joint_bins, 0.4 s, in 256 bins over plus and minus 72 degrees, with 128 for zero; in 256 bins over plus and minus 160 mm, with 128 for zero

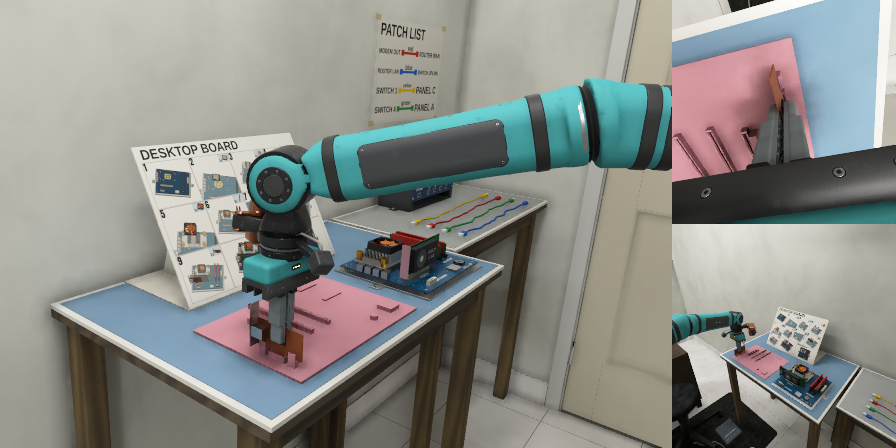R joints -22 20 85 0 74 23, 796 291 851, 0 0 -100, 2 100 0, 2. Base. Camera 332 849 1225, 54 -79 -28, -82 -57 6

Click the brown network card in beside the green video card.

131 125 124 128 136 115 0 128 128 128
